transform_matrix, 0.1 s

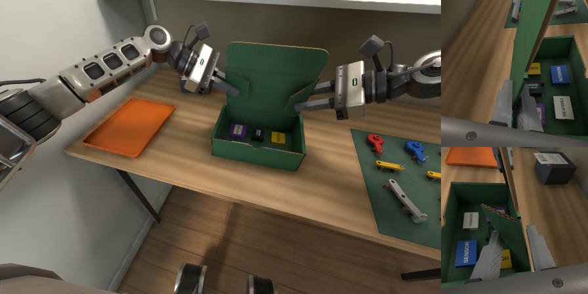R 516 -125 145, 29 82 -50, 93 -12 34, 32. L 539 41 146, 8 -87 -50, -93 12 -35, 7. Base. Head 9 49. Camera 117 12 392, 65 11 -75, 16 -99 0
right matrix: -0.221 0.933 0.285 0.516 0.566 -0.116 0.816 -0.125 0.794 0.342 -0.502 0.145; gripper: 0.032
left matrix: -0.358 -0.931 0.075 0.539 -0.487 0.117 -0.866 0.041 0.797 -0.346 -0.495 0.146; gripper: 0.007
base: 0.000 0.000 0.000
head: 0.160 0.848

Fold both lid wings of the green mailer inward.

right matrix: -0.220 0.932 0.287 0.517 0.565 -0.118 0.816 -0.125 0.795 0.341 -0.501 0.145; gripper: 0.000
left matrix: -0.358 -0.931 0.073 0.538 -0.488 0.120 -0.865 0.040 0.796 -0.345 -0.497 0.144; gripper: 0.005
head: 0.157 0.847
